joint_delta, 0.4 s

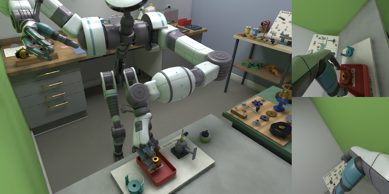R joints 56 140 -25 135 -54 -13 -109, 595 -349 518, 57 73 -38, 82 -54 19, 119, tips 21 -14 152, 30 130 154, 6 130 155. L joints 114 18 -92 104 35 -85 43, 762 -99 96, 30 43 -85, -81 58 0, 46, tips 21 -12 153, 22 -102 155, 9 -56 79. Torso joints 378. Base. Camera 1271 -335 735, -78 31 -54, 37 93 0

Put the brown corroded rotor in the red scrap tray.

R501500500500500501500500t500500500i500500500m500500500 L490499487496485510510485t500490499i501510499m500501501 B500500500
